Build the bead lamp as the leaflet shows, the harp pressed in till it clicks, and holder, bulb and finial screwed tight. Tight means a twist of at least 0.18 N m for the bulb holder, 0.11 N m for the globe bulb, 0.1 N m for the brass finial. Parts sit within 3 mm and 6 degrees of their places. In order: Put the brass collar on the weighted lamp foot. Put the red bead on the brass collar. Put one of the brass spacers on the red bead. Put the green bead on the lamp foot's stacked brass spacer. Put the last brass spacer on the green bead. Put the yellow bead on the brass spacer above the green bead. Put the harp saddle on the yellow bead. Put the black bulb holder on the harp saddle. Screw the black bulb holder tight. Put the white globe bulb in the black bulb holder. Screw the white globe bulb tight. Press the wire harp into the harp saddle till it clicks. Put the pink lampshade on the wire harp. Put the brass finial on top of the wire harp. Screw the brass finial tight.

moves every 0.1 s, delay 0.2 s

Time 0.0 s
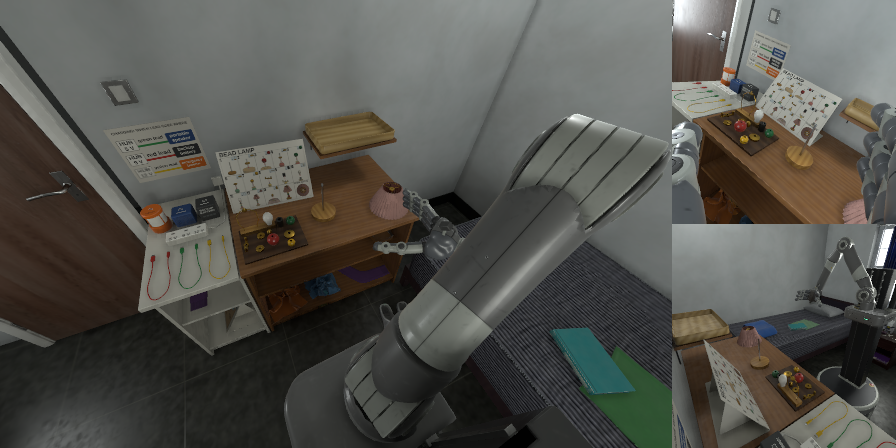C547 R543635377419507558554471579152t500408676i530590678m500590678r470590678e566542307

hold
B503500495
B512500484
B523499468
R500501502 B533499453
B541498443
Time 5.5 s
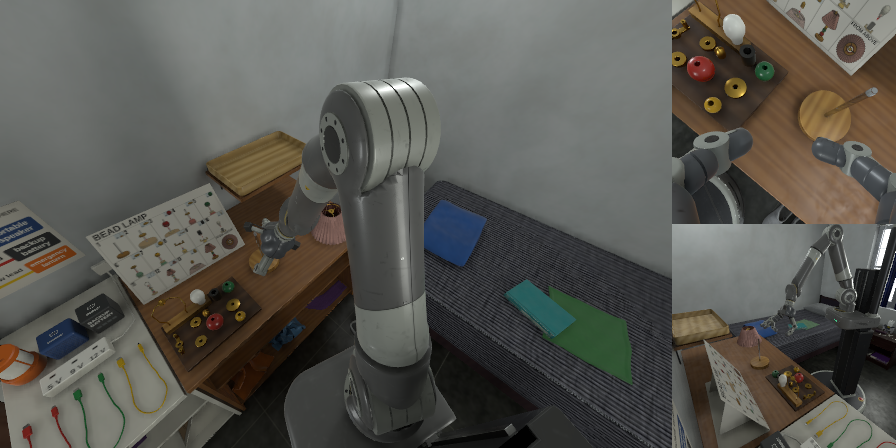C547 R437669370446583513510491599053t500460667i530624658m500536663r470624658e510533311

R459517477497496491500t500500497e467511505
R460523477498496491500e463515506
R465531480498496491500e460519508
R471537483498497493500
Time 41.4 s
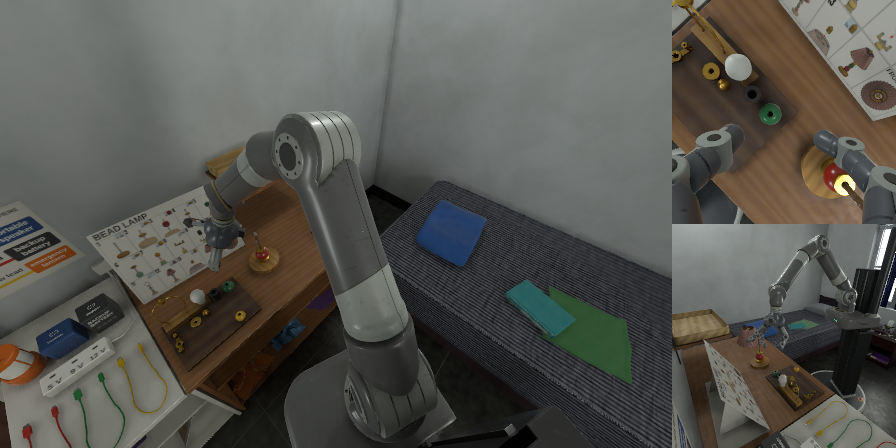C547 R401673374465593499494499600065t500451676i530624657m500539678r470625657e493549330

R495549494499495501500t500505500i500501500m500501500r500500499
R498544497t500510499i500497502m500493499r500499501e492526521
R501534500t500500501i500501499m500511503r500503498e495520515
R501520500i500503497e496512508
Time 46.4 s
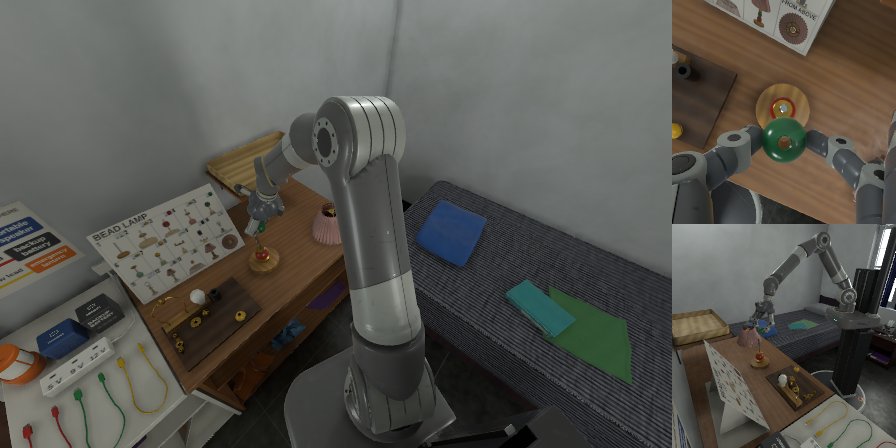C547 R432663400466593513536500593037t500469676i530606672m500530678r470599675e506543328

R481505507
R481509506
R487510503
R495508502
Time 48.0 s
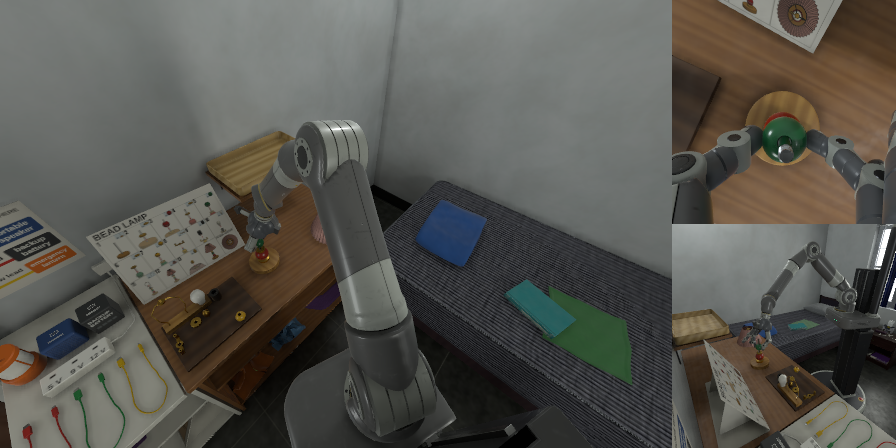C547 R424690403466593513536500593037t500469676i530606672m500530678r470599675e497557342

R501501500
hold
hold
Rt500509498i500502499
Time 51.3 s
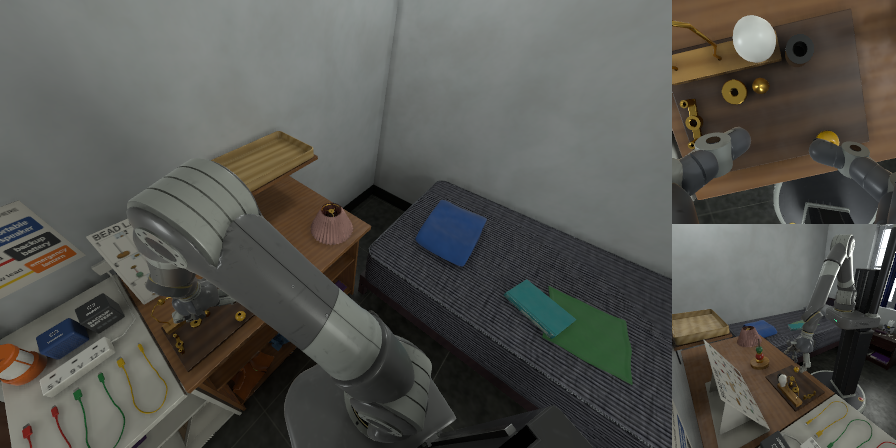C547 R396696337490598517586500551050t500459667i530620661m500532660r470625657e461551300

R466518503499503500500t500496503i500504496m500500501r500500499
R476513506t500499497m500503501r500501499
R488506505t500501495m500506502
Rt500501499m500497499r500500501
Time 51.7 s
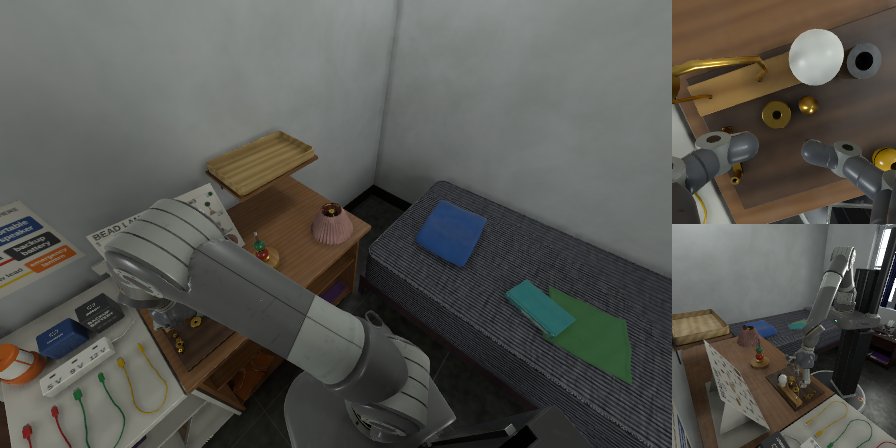C547 R380705335493599515590499544040t500464663i530619662m500527659r470623658e448564298

R500500500t500506499i500502499m500487495r500493506
Rt500499500i500505495m500501500r500499500
Rt500500499i500505496m500506502r500503497
R500508500t500499499i500504496r500508493
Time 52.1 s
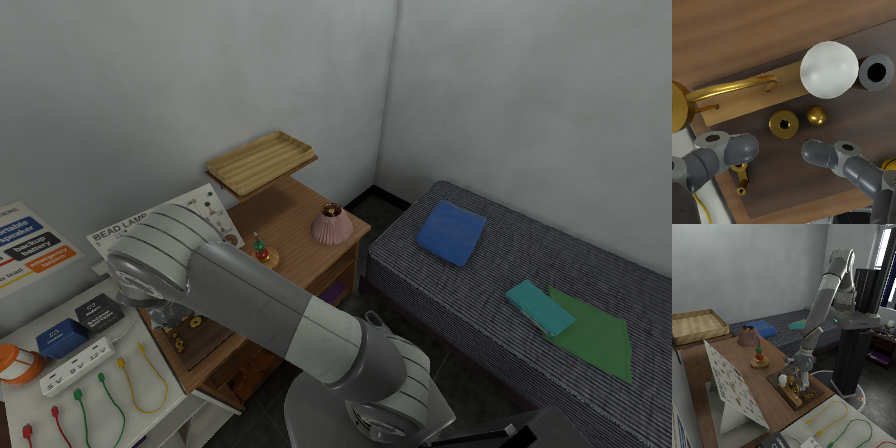C547 R378706336492599515589500545033t500467659i530620661m500523657r470620661e446567299

R500518501r500505496e494511506
R500523501r500504496
R499521501r500501499
R500517501
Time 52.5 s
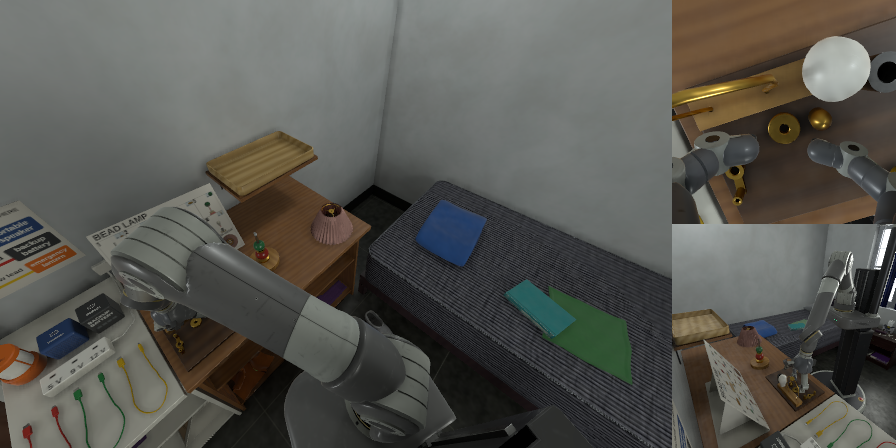C547 R378711336493599515589500545042t500466658i530624657m500531660r470624658e445569300

R501513501
R500507501
hold
R500500500
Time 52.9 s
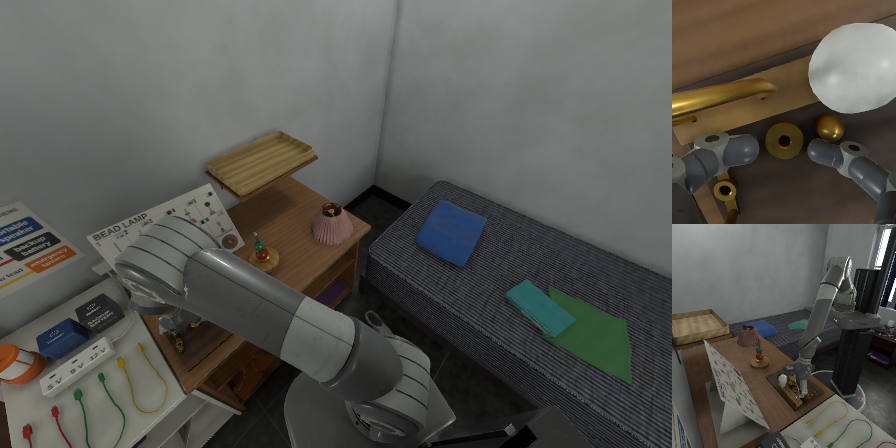C547 R377718336492599515589500545042t500466658i530624657m500531660r470625657e442575301

hold
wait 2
Rt500503500m500497500
Rt500512500m500489500
Rt500513500m500488500
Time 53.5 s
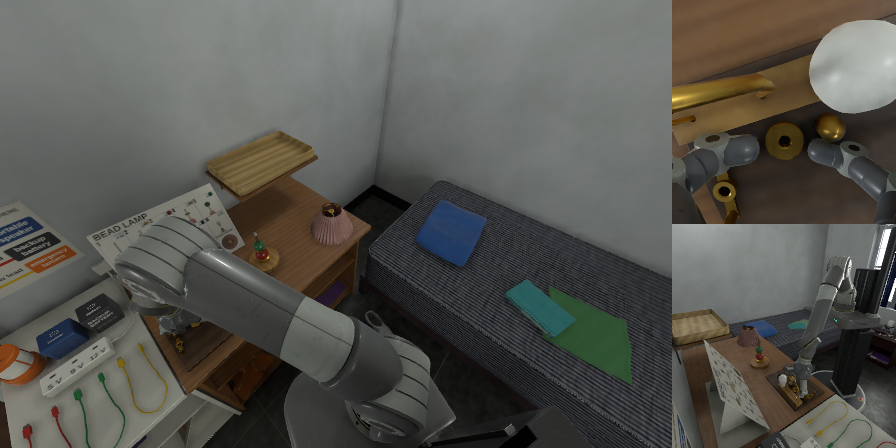C547 R377718336492598515589500545041t500466658i530624657m500531660r470625657e442575301

Rm500490500
Rt500498499i500499501m500499498r500498501
Rt500499497i500496504m500495496r500495504
Rt500500497i500493506m500495496r500493506
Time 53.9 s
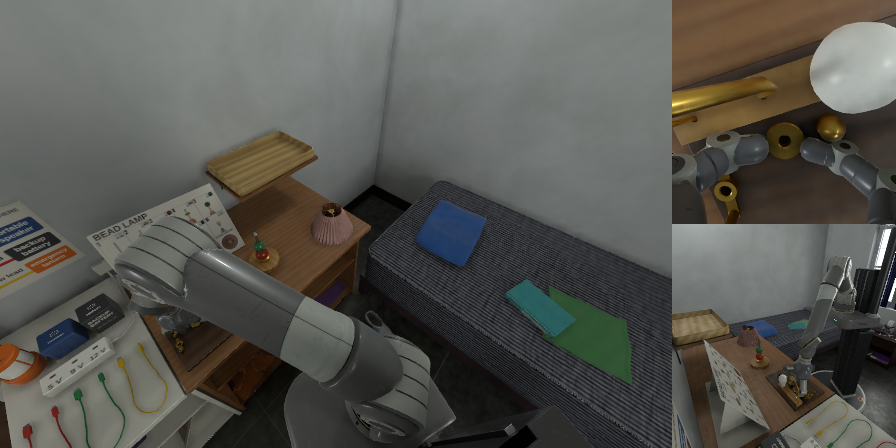C547 R377718337492598516589500545027t500474659i530624657m500525662r470625657e442575301

Rt500505498i500492506m500492498r500492506
Rt500506498i500492506m500493498r500492506
Ri500492506m500492498r500492506
Rt500507498i500492505m500491497r500492506
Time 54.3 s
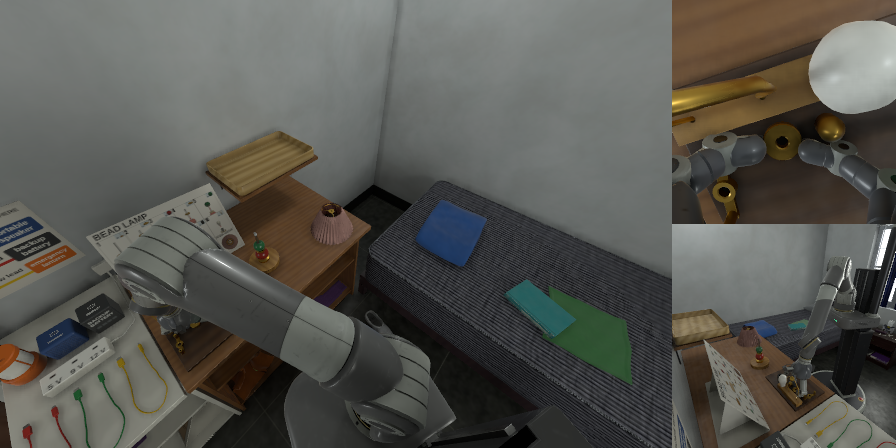C547 R377718337493599516589500545027t500472658i530617663m500523660r470618662e442575301

R500498500i500492505m500491496
R500495500i500492505r500492505
R500485500t500506497i500492505r500492505
R500474500i500492505r500492505
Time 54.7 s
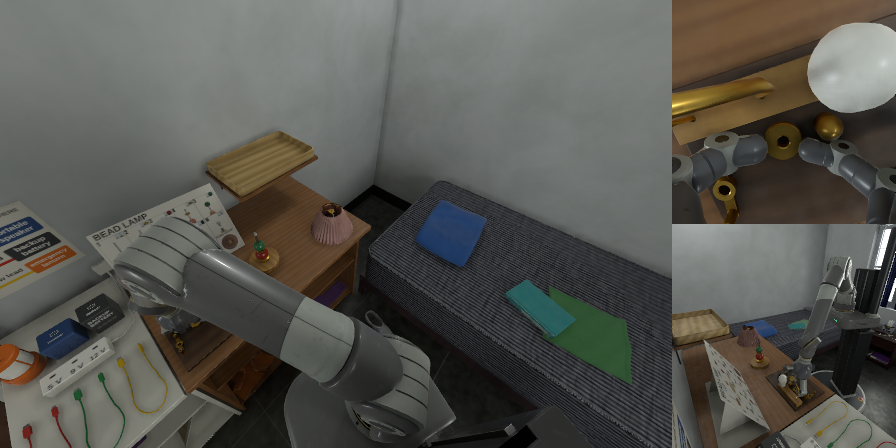C547 R378718337493599516589499545026t500473658i530607669m500523661r470614666e442575301

R500461500i500492504r500492505
R501453501r500492505
R503449504r500491504
R506449507e525472501
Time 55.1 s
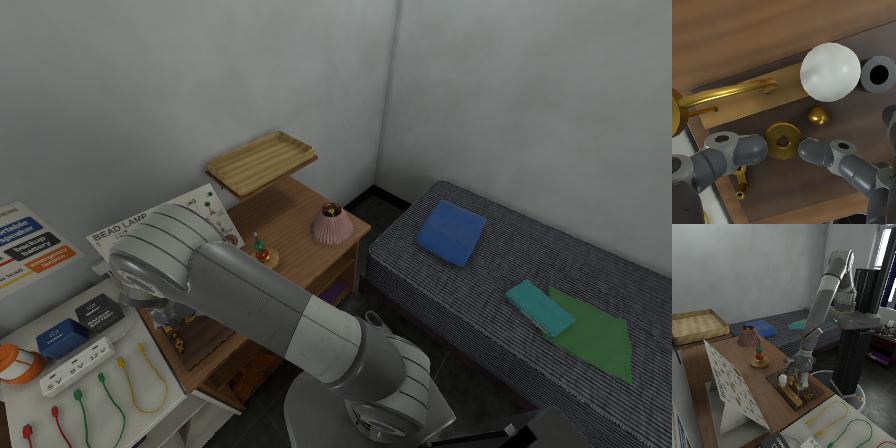C547 R378704336492598516589500545026t500473658i530598675m500523661r470604672e446568300

R510452513500499500500i500498501r500495502
R515455520500498500500
R521462526499497499500
R526469532499497499500
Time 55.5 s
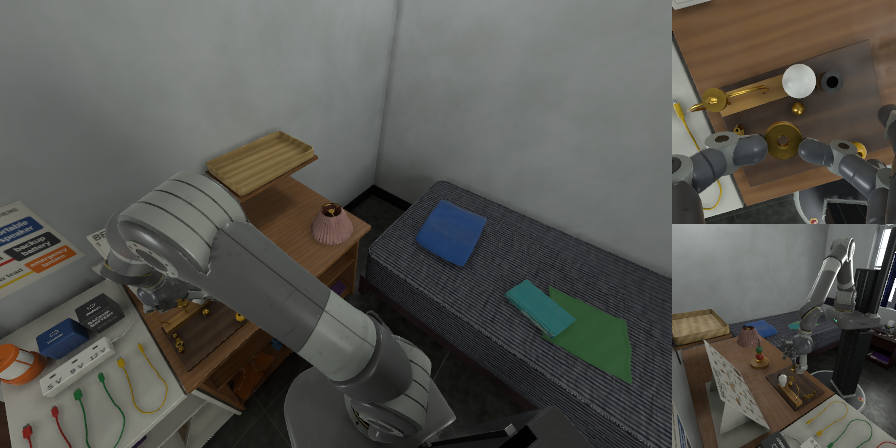C547 R381683341491598516589501546026t500473658i530595676m500523661r470596676e457555299

R529478536500497499500
R531484539500496500500
R532490540500496500500
R533495540500496499500
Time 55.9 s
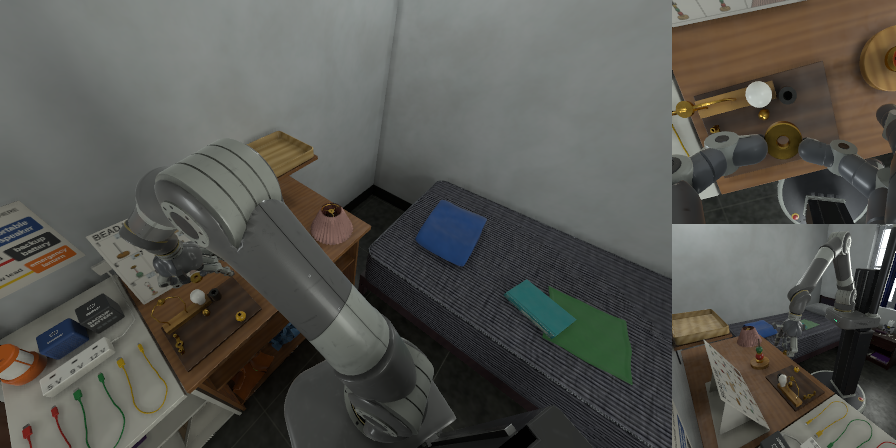C547 R392670355491598515586500550026t500473658i530594677m500523661r470595676e468547303

R532497540500496499500
R532497541500496500500
R533497541500496500500
R533497541500496500500
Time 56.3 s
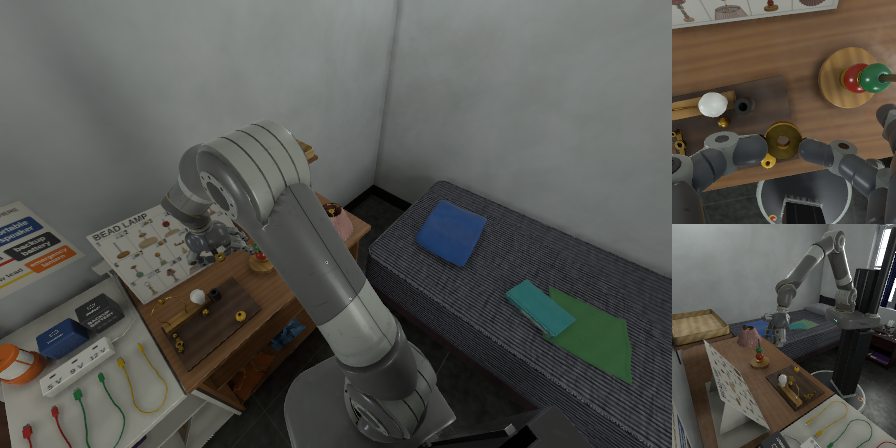C547 R407668373490598514583500556026t500473658i530594677m500523661r470595676e476545311

R532497539500496500500
R531497538500496500500
R526497531500497500500
R518498523500498500500e512503513
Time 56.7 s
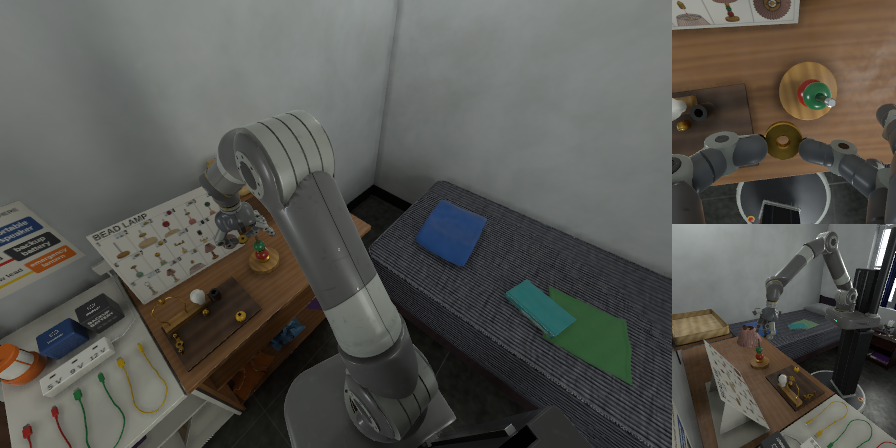C547 R421667390489598513579500561026t500473658i530594677m500523661r470595676e483545319

R509499512
R504499504
hold
hold
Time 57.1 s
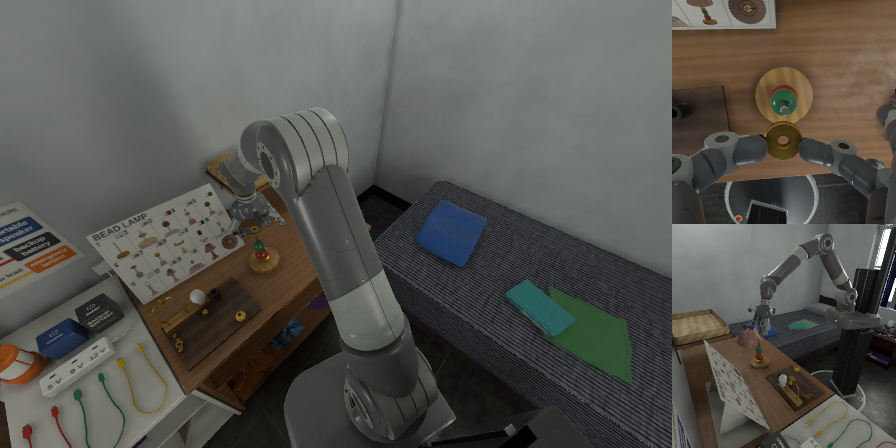C547 R427666399489599513577500564026t500473658i530594677m500523661r470595676e488546324

R495505506
R491509511
R491513510
R494512507
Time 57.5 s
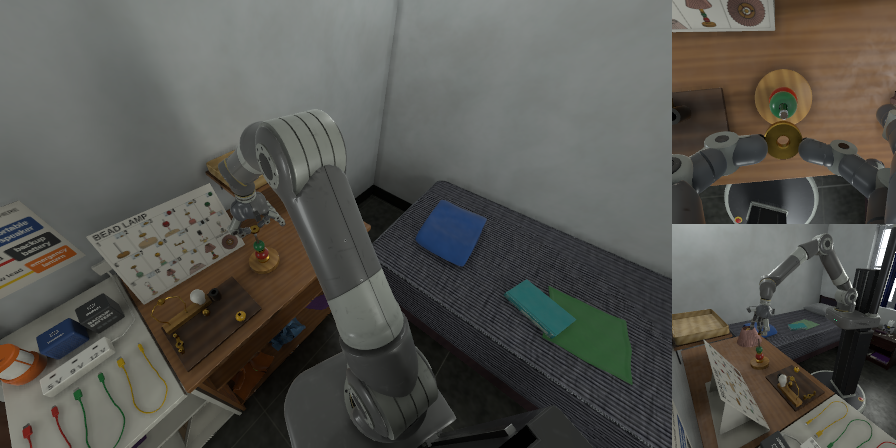C547 R426668401489599513577500563026t500473658i530594677m500523661r470595676e487547325

R498509503
R500508501
R500507500
R500508500
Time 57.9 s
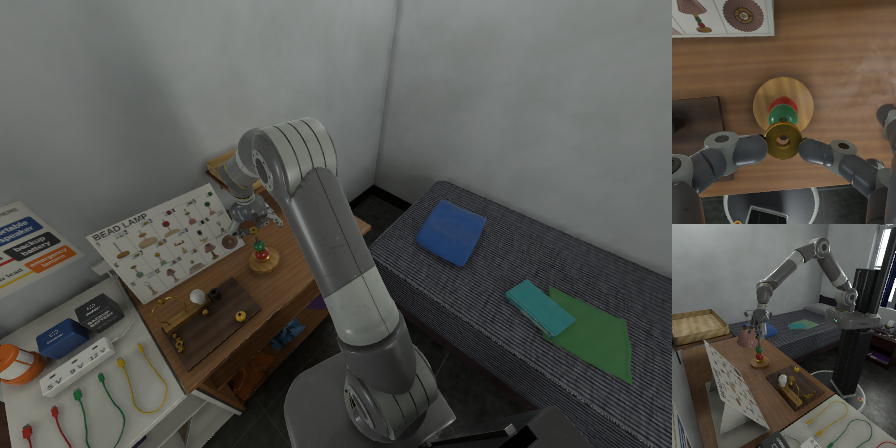C547 R424673403489599513577500563026t500473658i530594677m500523661r470595676e485552329

R500515500
R500523499
R500525500
R500523500
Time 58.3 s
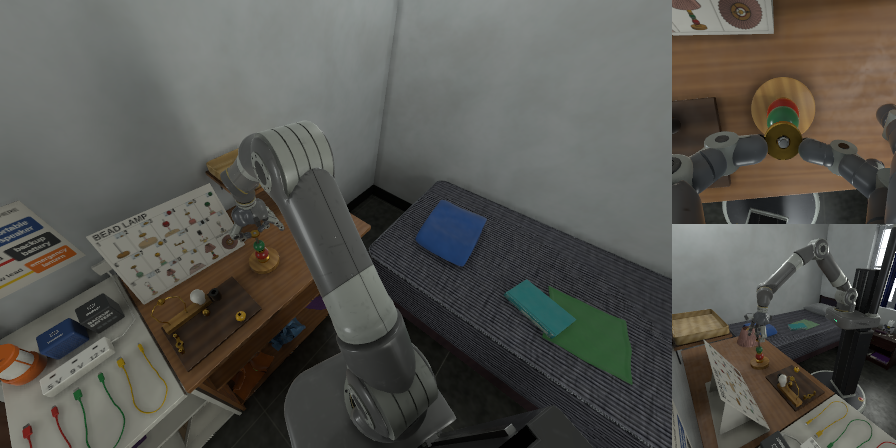C547 R424678403489599513577500563026t500473658i530594677m500523660r470595676e483553331

R500518500
R500511500
R500505500
hold
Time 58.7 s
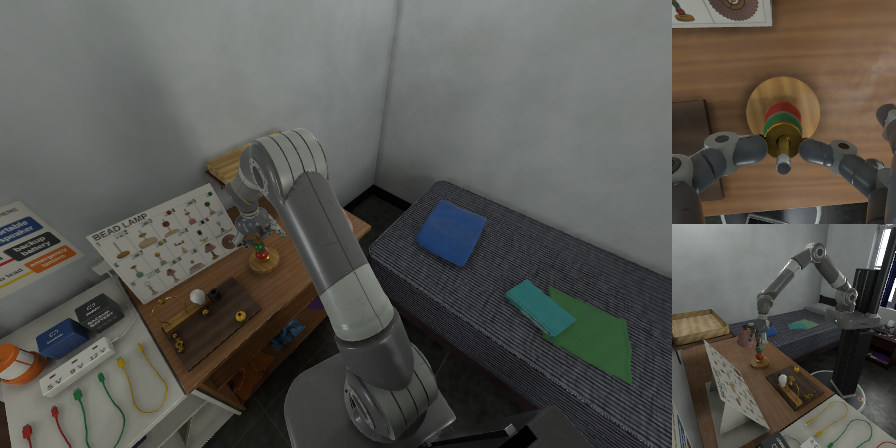C547 R424687403489599513577500563026t500473658i530594677m500523660r470595676e481558334

hold
Rt500504500i500502499m500494500r500501500
Rt500490512i500510495m500509512r500509496
Rt500465521i500517491m500537521r500517491
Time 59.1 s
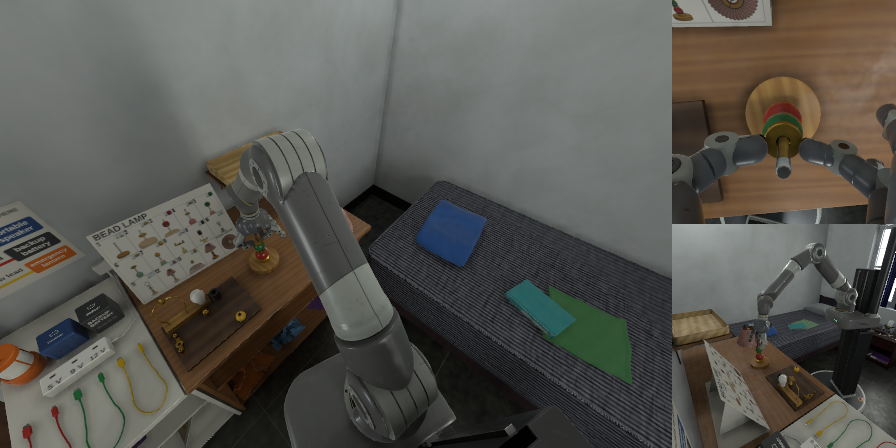C547 R424688403489598513577500563026t500473658i530594677m500523660r470595676e481558334

Rt500441517i500521487m500555517r500517490
Rt500449507i500520486m500550505r500516489
Rt500468498i500514489r500515489
Rt500485496m500516497r500511491
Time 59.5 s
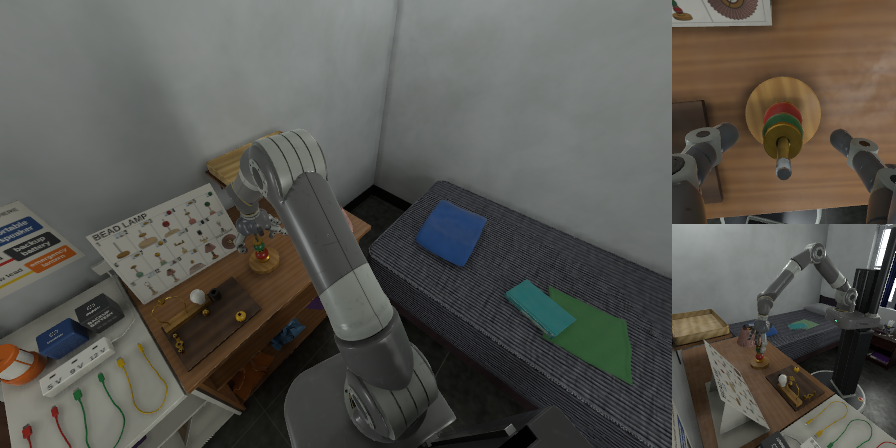C547 R424688403489599513577500563111t500432680i530614666m500567682r470612667e481558334

hold
Ri500503497m500505499
R500495499t500505499i500503497m500491500
R500486497t500510499m500488500
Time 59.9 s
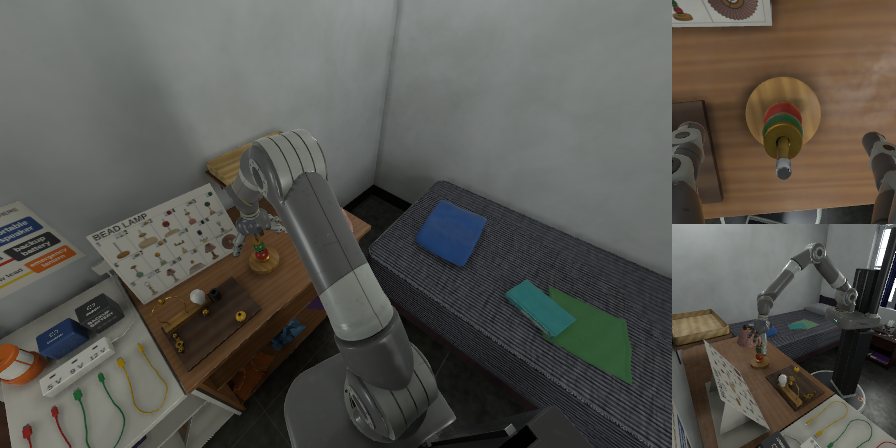C547 R424688403489599513577500563152t500410677i530622660m500590678r470624657e481558334

R499484490501501500500t500510499m500489499
R498492480501502501500t500509499i500503497m500490499
R496503469501503501500t500507500m500489500
R495510460502504501500t500506500m500488500
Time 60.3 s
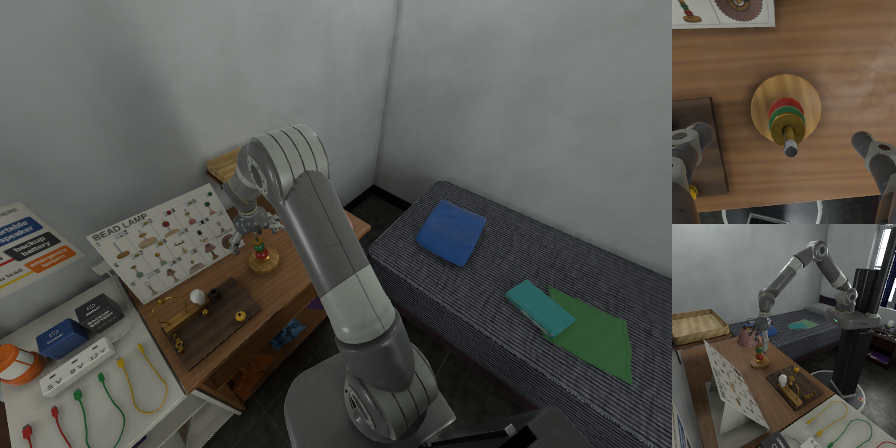C547 R424683400489598514578500563133t500420676i530621660m500577678r470625657e481555331

R494514455502505501500t500507500m500488500
R493515453502506502500t500507500m500488500
R494515453503505501500t500508499m500488500
R494515453503505501500t500508499m500488500
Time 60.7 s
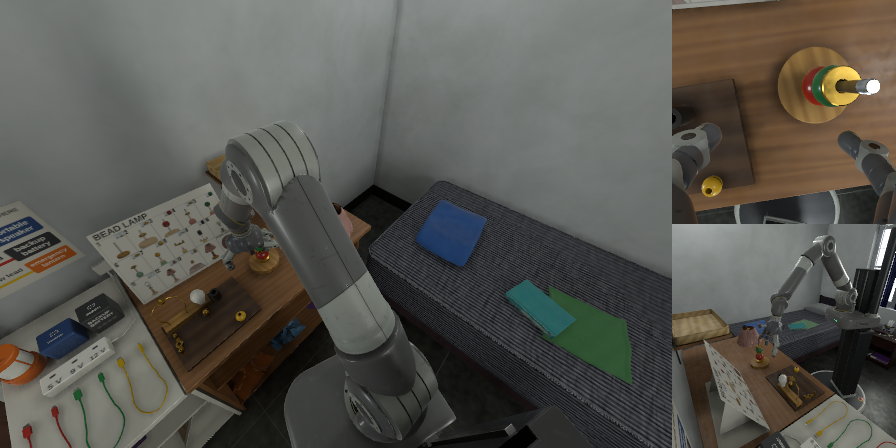C547 R421688382487598518582500557111t500428676i530621660m500562678r470625657e478550322

R493515452502505501500t500508500m500488500
R494515453502505501500t500509500m500488500
R494514454503505501500t500510500m500488500
R494514455503505501500t500510500m500488500
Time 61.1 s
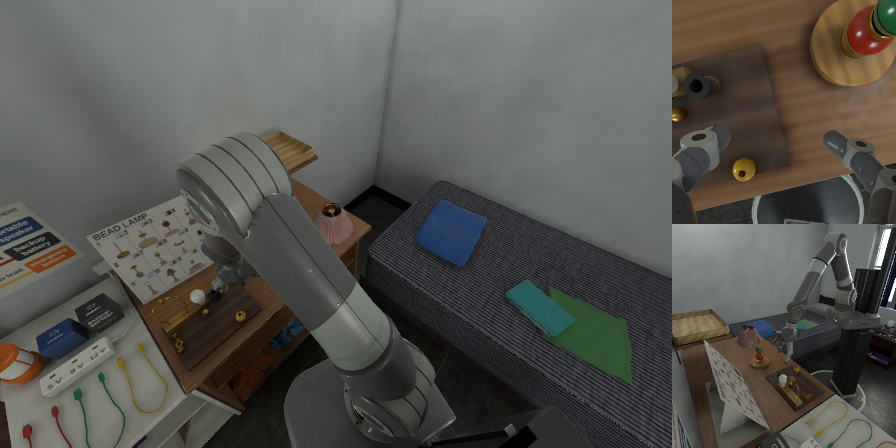C547 R418695362487597522586500550087t500437676i530621660m500548678r470625657e471548309

R495513462502504501500t500510500m500495500
R496510472501503501500t500510500m500495500
R498506483501502500500t500512500
Rt500512500
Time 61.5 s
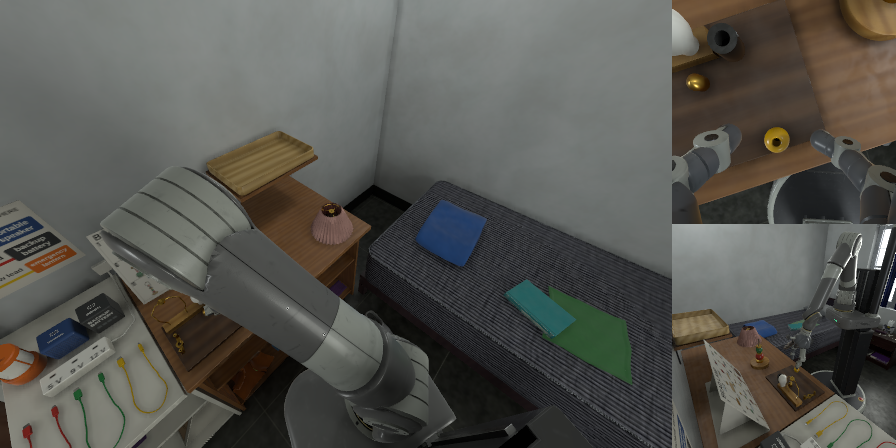C547 R416700344487595526590500544065t500448676i530621660m500536678r470625657e461549292

Rt500512500
Rt500506499i500503498m500488497r500498502
Rt500503500i500504496m500499500r500500501
R500505499t500506499i500503497m500494499r500499501
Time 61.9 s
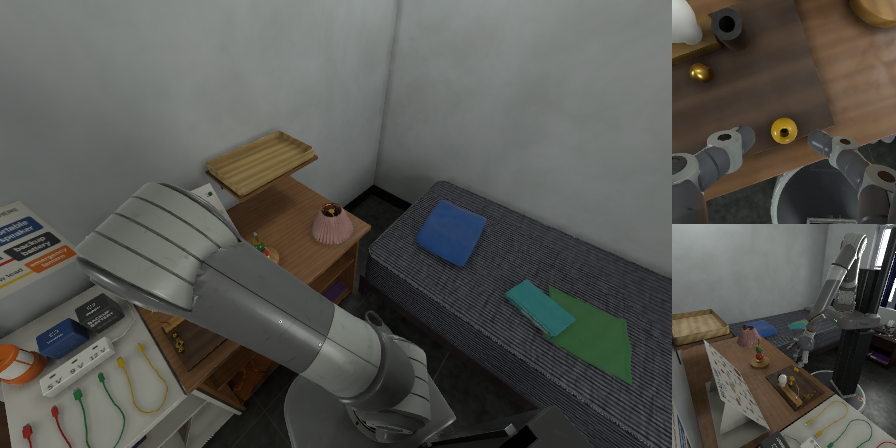C547 R416701341487595527590500543049t500461676i530621660m500533678r470625657e459550287

R500515499t500502500m500506501r500500499
R500522500i500501499r500501499
R501523500m500505501r500504496
R502519500r500503497
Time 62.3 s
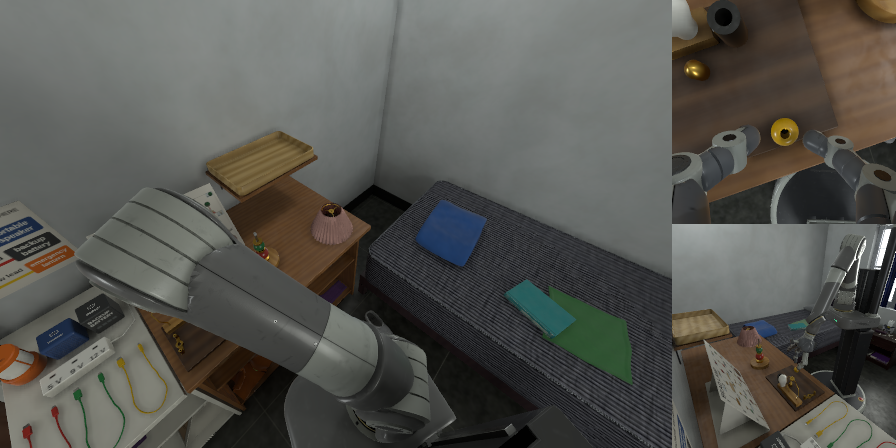C547 R416706341487595527590500543042t500465676i530624657m500530677r470621660e457551288

R501514500r500504496
R500508500
R500503500
hold
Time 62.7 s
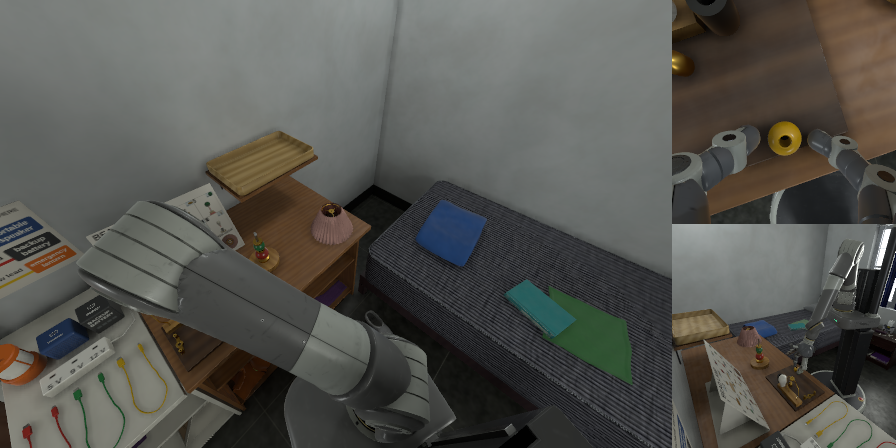C547 R416713341487595527590500543045t500465676i530625657m500533678r470621660e451557290

hold
R500500500t500508500m500491500r500503497
Rt500511500m500488500
Rt500512500m500488500
Rt500511500
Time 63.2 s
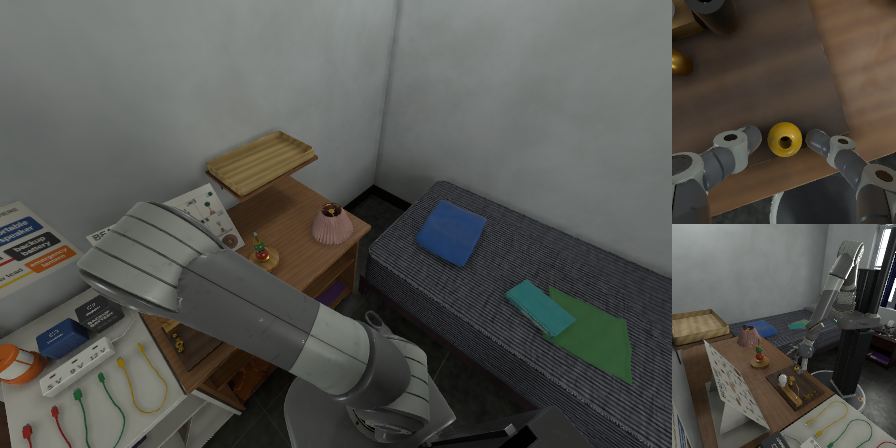C547 R416714341487595527590500543038t500468676i530625657m500529678r470621660e451558290

Rt500501499i500499501m500495498r500503497
Rt500504498i500494505m500488495r500499500
Rt500506496i500493506m500483493r500495504
Rt500508497i500492506m500486495r500494505
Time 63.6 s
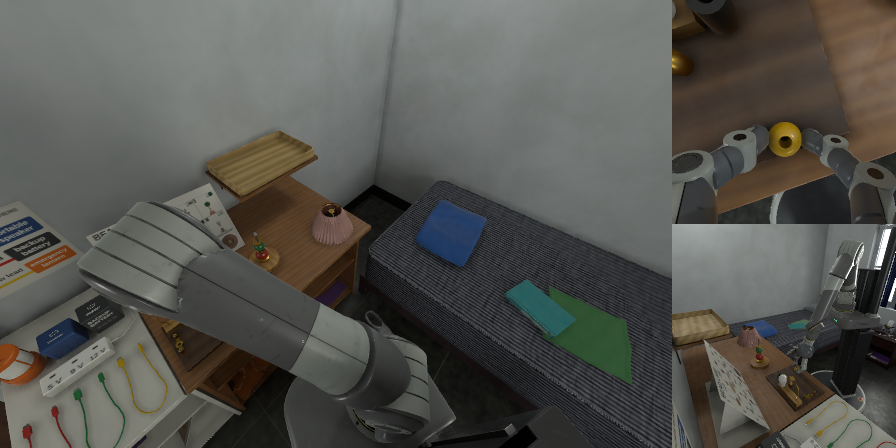C547 R416714341487595527590500543029t500473676i530624657m500525679r470620661e451558290

R501496502t500511497i500492506m500485496r500495504
R501489505500499500500i500492506m500486496r500496503
R503481513500498500500i500492505
R505475524500496500500i500492505m500485495r500497502
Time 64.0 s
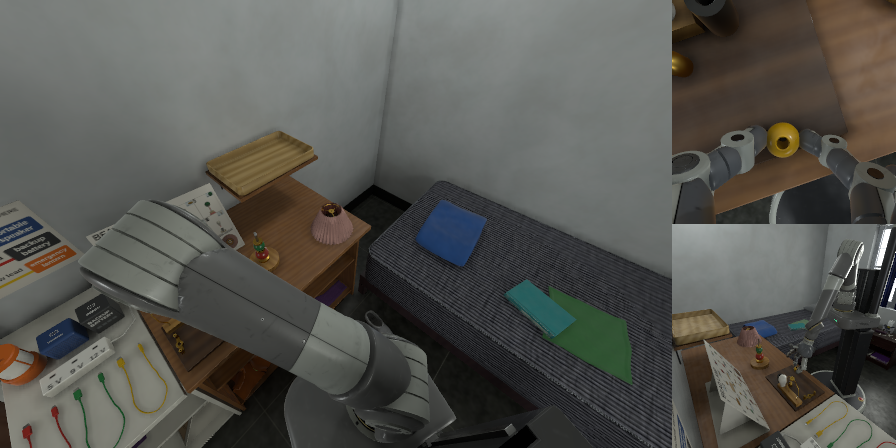C547 R416713341487595527590500543027t500473676i530614665m500523678r470612668e452558290

R507471534500495500500i500492505
R509469540499494500500i500492505e536481534
R509467541499494500500i500492504r500499500e540482535
R509466542500494500500i500493504r500499501e539485530
